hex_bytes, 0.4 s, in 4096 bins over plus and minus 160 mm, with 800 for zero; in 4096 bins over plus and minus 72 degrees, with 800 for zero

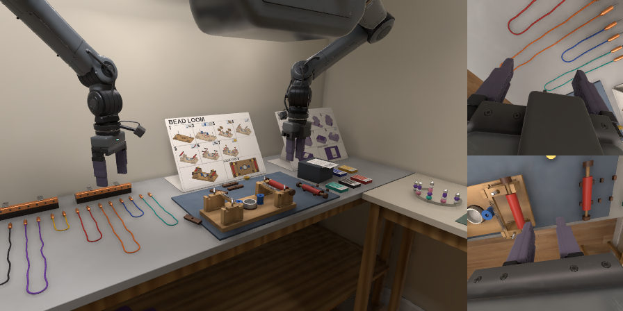R 219 287 994, -1 100 0, 82 0 57, 35. L -341 298 797, 0 100 0, 16 0 99, 94. Base. Camera 457, 1 28 96, 100 -2 0

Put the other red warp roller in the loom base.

7EAB3AB2E8007FB800A02800800800800800800000800800800
